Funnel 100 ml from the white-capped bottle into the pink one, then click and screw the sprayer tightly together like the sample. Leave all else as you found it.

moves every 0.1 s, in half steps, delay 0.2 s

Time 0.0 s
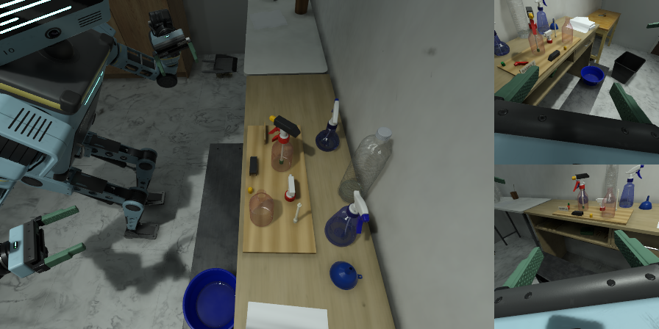C555 R388643313584513553554489417110e283669323 L431627446537531412407514466110e390681517

hold
R500494500e496490500 L500494500e497488519
R500480500e490470496 L498478501e490462543
R498464501e486452493 L498462501e486436556
R498452501499500498500e487444490 L498450501499500498500e488424555
R500448500e490446487 L500448500e495426545
R502454499e493454488 L500456500e494436533
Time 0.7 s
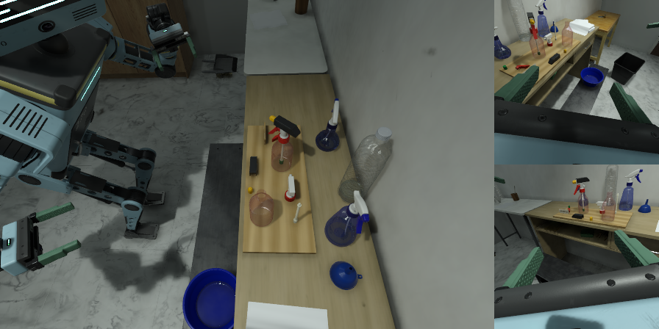C555 R387637313584513553554488417110e282663322 L431620446537531412407515466110e389673525

R502462499e494458492 L503460501e492442527
R500470500501500502500e496462495 L502470499e487448525
R500480500e496468500 L500482500501500502500e480456525
Re496482502 L501498502e483478518
Le494496507
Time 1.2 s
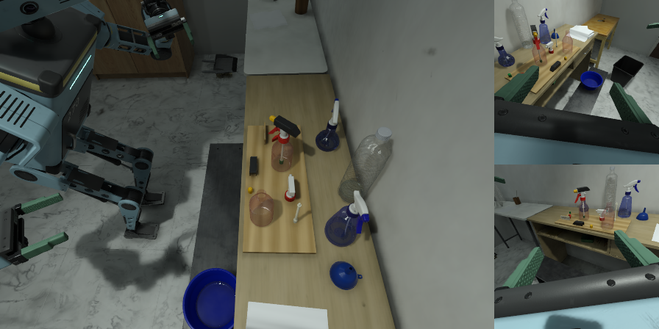C555 R388626313584513553554489417110e280650319 L431610446537530412407515466110e387655534

hold
hold
R500500500
hold
R504502498498500501500
R507502495496502500500
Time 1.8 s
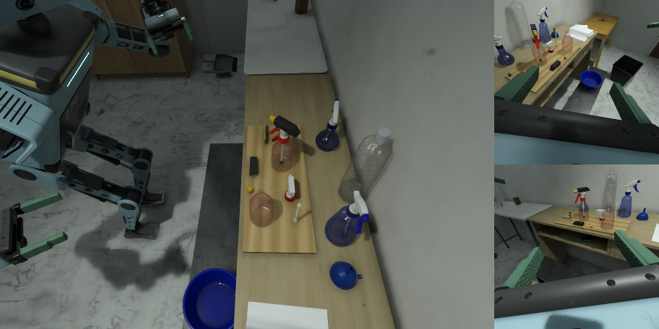C555 R388626313584513553554489417110e279648320 L432610446537531412407514466110e385653536

R508504492494504500500
R511506489489506500500
R516508487487508501500
R519508483485510500500
R520508481480510499500
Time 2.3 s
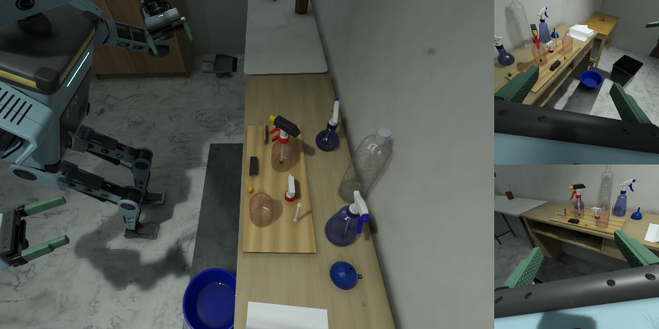C555 R390627311586517549551483416110e279647318 L432610446537531412407514466110e385653536

R523508477478512500500
R526508474474512500500
R527506471471512497500
R529502471468514496500
R532498467465514495500e504480479
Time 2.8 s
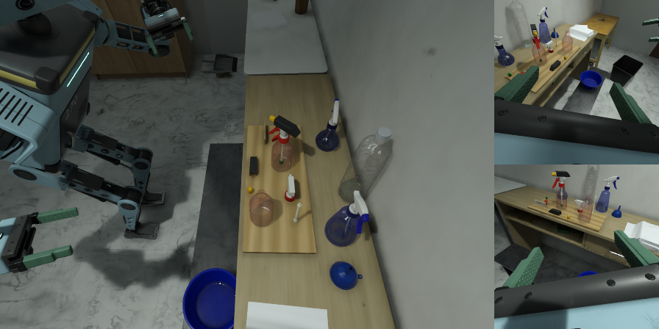C555 R396630305590525536543466416110e280645315 L432610446537531412407514466110e385653536

R532494467462514492500e506476478
R532488467459512489500e507482480
R533480471456512488500e510478476
R535474475453510487500e513480475
R537466478450508484500e513476473
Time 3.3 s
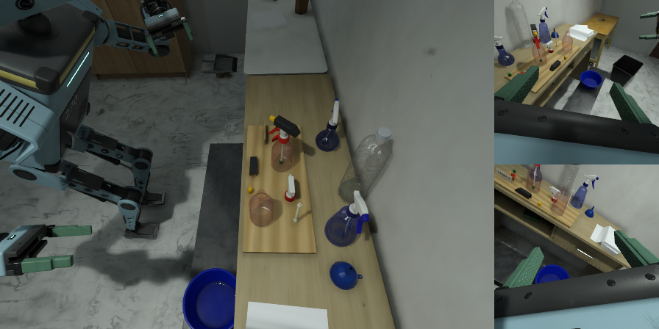C555 R405628297595527515529436429110e282640309 L432610446537531412407514466110e385653536

R535460485447506481500e513478475
R535454496445502477500e518478475
R535444507442498474500e520478475
R537438515439496473500e523478471
R539430525433494469500e532480467
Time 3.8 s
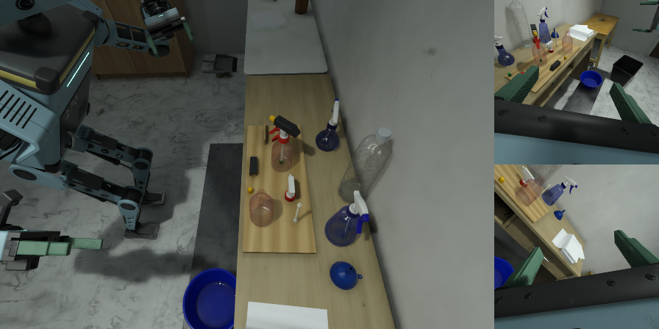C555 R414617293599513500512406467110e286634302 L431610446537531412407514466110e385653536

R540420533427492465500e539482464
R538414545422490463500e546484464
R533414558419488460500
R527420571418486458500
R520426585417484456500
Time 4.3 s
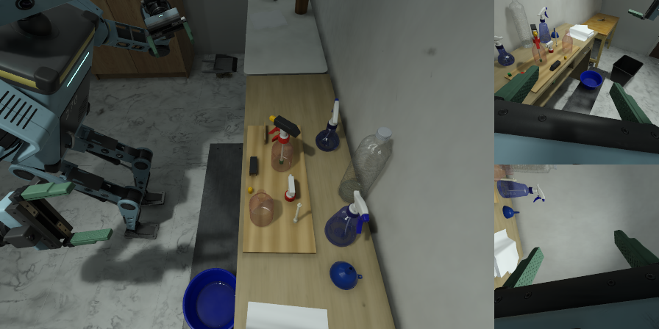C555 R425597302598484508482407533110e295629293 L432610446537531412407514466110e385653536

R512436597419484456500
R505448606418482454500e558478472
R498464611417480452500
R492482612418478454500
R486496612419476451500e559470480
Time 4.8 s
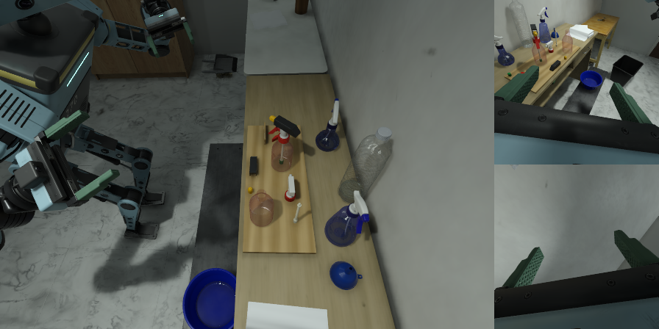C555 R428580327583465544446470578110e310623284 L432610446537531412407514466110e385653536

R482512609421476450500e560474484
R481526601422476452500e559472486
R480540593422474452500
R481550579424472453500
R483558568427472454500
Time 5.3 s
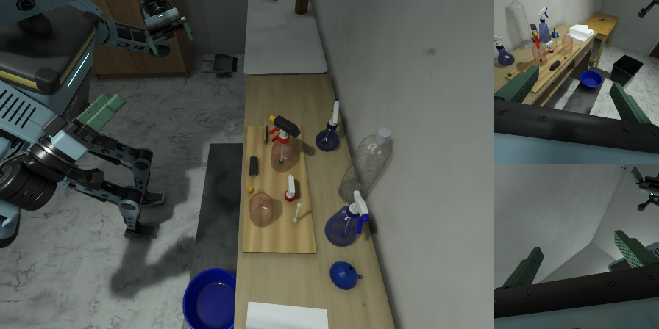C555 R424582356555482581436553555110e326615279 L432610446537531412407514466110e386653536

R486566556428472456500
R492570542430472457500
R499572529433472458500
R502568516435474462500
R507564506435474464500
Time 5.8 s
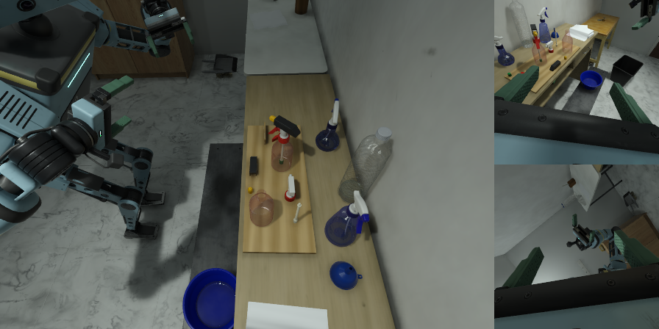C555 R421599371533525591462592489110e341606278 L432610446537531412407514466110e386653536

R514558496440476464500
R520554490441476466500e539462510
R522548485444478469500e536466509
R524538479447480472500 L500500500
R525534477451482475500
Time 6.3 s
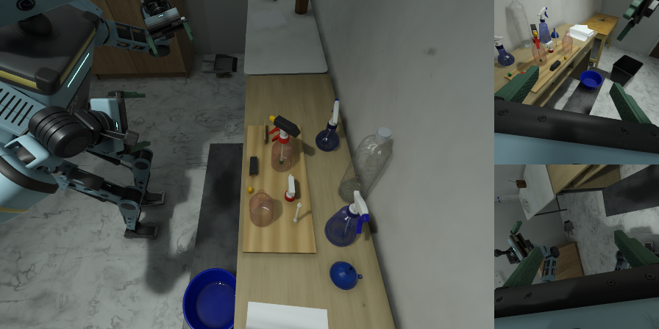C555 R424615371528563572500575434110e353598279 L432610446537531412407514466110e386653536

R529522477453484476500
R529516477458486476500
R527512476461488479500
R525508477465488482500
R527502480468490485500
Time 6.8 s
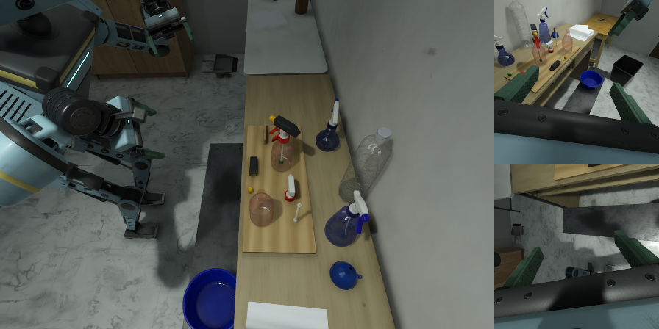C555 R432622365535582545526537411110e362591283 L432610446537531412407514466110e385653536

R523500482472492485500e520488511
R520500485476494488500e518496508
R516500487481494491500e514494507
R513498490484496493500e508492503
R510496492489498494500
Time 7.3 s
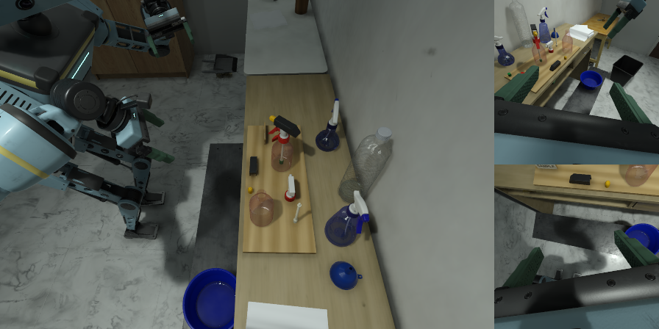C555 R438623360543587525537509407110e367587285 L432610446537531412407514466110e385653536

R507498495492498497500
hold
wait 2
B501499500
B503496500
B505491499
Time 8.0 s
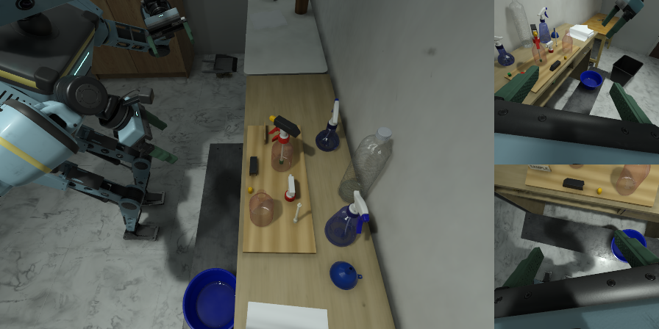C555 R440622358546587519539500408110e369585286 L432610446537531412407514466110e385653536

B509486498
B512481498
B515477498
B518473498
B520470497
